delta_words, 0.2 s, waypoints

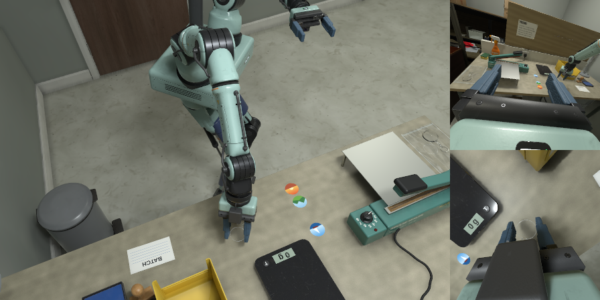R -28 912 470, -7 94 -33, -98 0 21, 44. L 252 658 1036, 25 7 -97, -97 -5 -25, 94. Camera 968, -5 76 65, 100 7 0

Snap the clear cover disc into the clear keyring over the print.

R right 28 up 6 away 89 tipaway 0 close 1 L right 1 up 1
